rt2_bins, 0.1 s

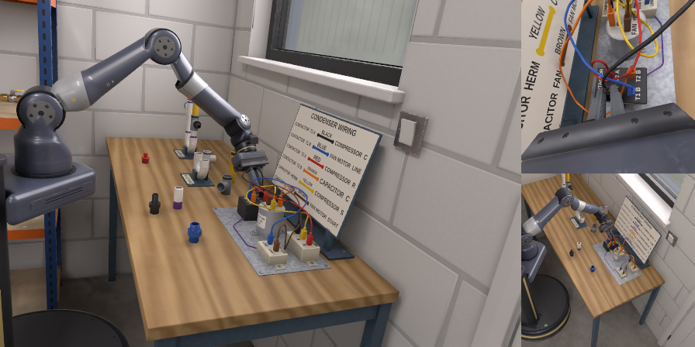R 382 -534 83, -30 -57 -76, -88 48 -1, 11. Base. Camera -786 -927 517, 90 31 -30, 36 -93 12

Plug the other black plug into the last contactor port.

0 128 128 126 128 127 128 255 128 128 128
